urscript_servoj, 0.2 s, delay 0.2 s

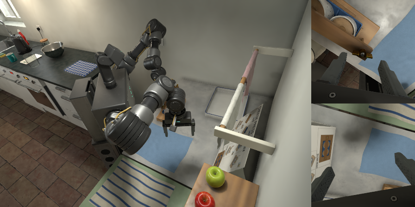R joints 159 46 -126 130 -77 45 84, 360 -331 331, 0 0 -100, -98 18 0, 110. L joints 131 9 -104 136 -55 22 26, 325 71 204, 0 0 -100, -24 -97 0, 58. Torso joints 669. Base. Camera 282 -887 1026, -1 75 -66, 98 -12 -14
servoj([2.7766, 0.8082, -2.2043, 2.2682, -1.3428, 0.7848, 1.4723]) # right
rq_move(0) # right
servoj([2.2805, 0.1492, -1.8214, 2.3789, -0.9602, 0.3844, 0.4528]) # left
rq_move(121) # left
set_torso([0.669])
set_base([0.000, 0.000, 0.0000])

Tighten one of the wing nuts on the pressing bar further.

servoj([2.2511, 0.1312, -1.8382, 2.3820, -0.9653, 0.3501, 0.4649]) # left
rq_move(128) # left
set_base([0.000, 0.000, 0.0001])
